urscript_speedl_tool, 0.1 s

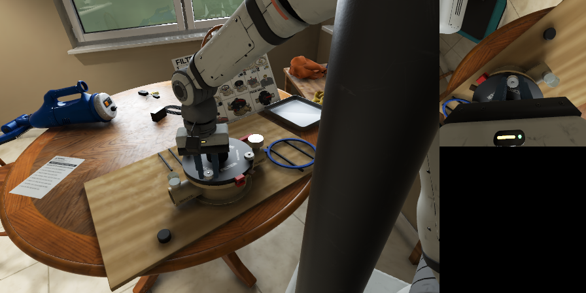R -66 399 465, 0 100 0, -100 0 0, 24. Base. Camera 529, -6 57 82, 100 10 0

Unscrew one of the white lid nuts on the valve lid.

speedl(in_tool([-0.001, 0.000, 0.003, -0.03, -0.02, -1.91]), a=5)
rq_move(223)
set_base([0.000, 0.000, 0.00])
